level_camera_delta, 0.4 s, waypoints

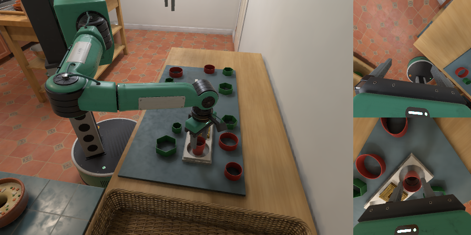R 82 570 518, 0 100 1, -71 0 -70, 49. L -48 367 1556, 0 100 0, 39 0 -92, 110. Base. Camera 1448, 0 66 75, 100 0 0

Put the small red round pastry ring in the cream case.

R501511500500500500494 L500500500500500500500 B500500500
